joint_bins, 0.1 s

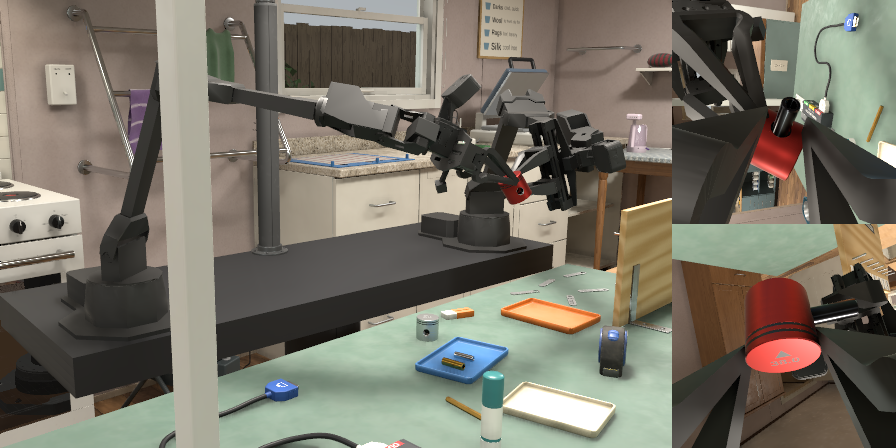R joints 37 18 82 55 25 -64, 515 -43 293, 48 78 -39, -86 51 -4, 37. L joints 31 37 60 77 60 -9, 501 0 277, -4 -97 -25, 16 24 -96, 21. Camera 1182 -918 429, -76 62 -19, 63 78 0

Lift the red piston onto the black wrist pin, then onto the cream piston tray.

128 128 128 128 128 128 103 129 124 137 128 122 125 92
